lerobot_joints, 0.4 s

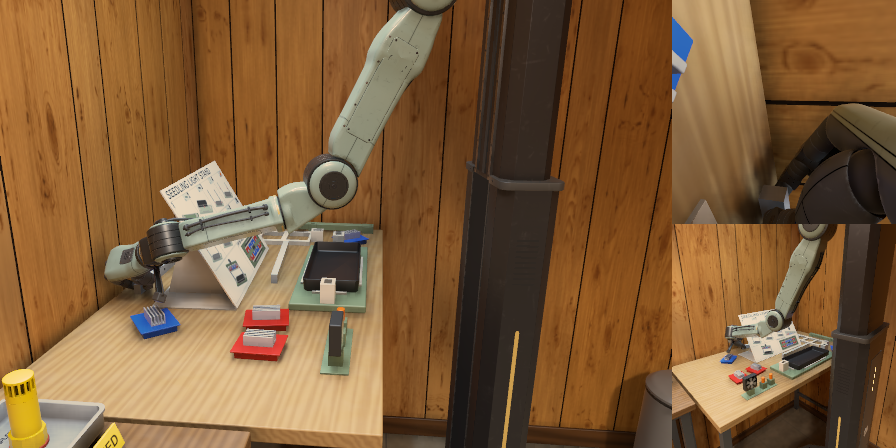R joints -8 20 57 -63 -53 25, 697 -94 21, 1 -76 -66, 100 -4 6, 2, tips 20 41 148, 22 71 150, 8 53 77, -14 50 69. Torso joints 769. Base. Camera 266 1048 489, -3 -96 -27, -100 2 1
{"j1.pos": -8.3, "j2.pos": 19.8, "j3.pos": 57.0, "j4.pos": -63.3, "j5.pos": -52.6, "j6.pos": 25.0, "grip.pos": 2, "thumb_x.pos": 19.7, "thumb_y.pos": 40.9, "thumb_z.pos": 148.3, "index_x.pos": 21.8, "index_y.pos": 70.8, "index_z.pos": 150.4, "middle_x.pos": 8.0, "middle_y.pos": 53.1, "middle_z.pos": 77.3, "ring_x.pos": -13.6, "ring_y.pos": 50.2, "ring_z.pos": 68.7, "t1.pos": 768.9, "forward.pos": 0.0, "left.pos": 0.0, "turn_left.pos": 0.0}

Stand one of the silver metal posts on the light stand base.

{"j1.pos": -11.8, "j2.pos": 19.6, "j3.pos": 59.3, "j4.pos": -59.8, "j5.pos": -54.9, "j6.pos": 25.7, "grip.pos": 0, "thumb_x.pos": 20.6, "thumb_y.pos": 51.9, "thumb_z.pos": 145.3, "index_x.pos": 23.4, "index_y.pos": 59.8, "index_z.pos": 147.0, "middle_x.pos": 8.0, "middle_y.pos": 53.6, "middle_z.pos": 76.2, "ring_x.pos": -13.6, "ring_y.pos": 51.5, "ring_z.pos": 67.8, "t1.pos": 768.9, "forward.pos": -0.1, "left.pos": 0.0, "turn_left.pos": 0.0}
